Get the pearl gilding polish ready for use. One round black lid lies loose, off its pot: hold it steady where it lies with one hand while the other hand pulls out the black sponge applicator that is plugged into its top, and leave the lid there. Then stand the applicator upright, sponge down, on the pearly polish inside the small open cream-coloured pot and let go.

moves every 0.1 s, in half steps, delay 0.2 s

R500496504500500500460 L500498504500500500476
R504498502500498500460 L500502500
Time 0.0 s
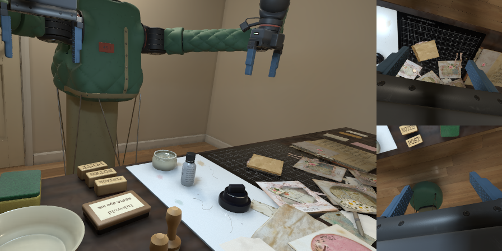C515 R429514386500600500421500439110e305476407 L560511453500600500579500561110e586471576

R512502501498498500460 L498508496502496502500
R524510497498494500500 L497522488504492504500
R539516494498490498460 L496536477506488505500
R555522490498486498460 L496552465509482507500
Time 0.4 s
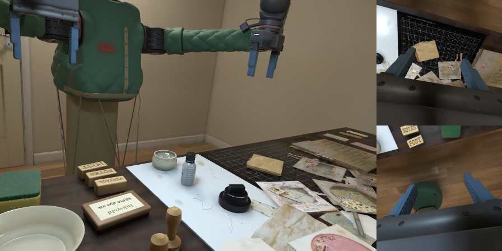C515 R430514386500600500422500438089e306476407 L559512453500600501578500562087e586471576

R570526487496482498477 L491562453511476511500
R584532485494478495500 L490572439512470515500
R598536482495476493500e595510472 L488580426514464520500
R607534481495474493500e599506474 L485580416516458522500
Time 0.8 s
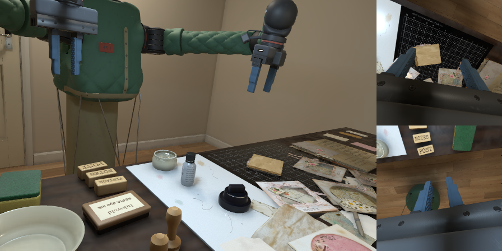C515 R443521382502600498430500429026e315477403 L558524443491599508568500574086e584476566

R611532481495472493500 L484576408516454524500
R609530481495472493500 L484562406511454525500
R611528479495472493500 L484554404509454529500
R611524479495470493500 L484544404505454529500
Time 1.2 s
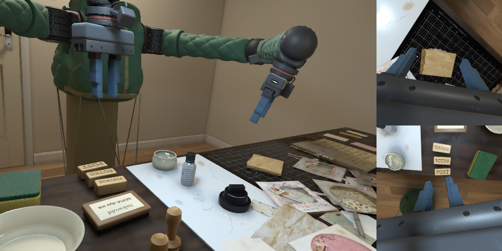C515 R466529378506600496445500417026e334478398 L555541424471595514542499591086e577487546

R613524480495470491500e611520492 L484538404505452531500e435554407
R613526482495470491500e609522497 L484530406501452530500
R611526481497468492500e610528502 L483524410499454530500
R611526481497466490500e610534505 L483520416495452530500
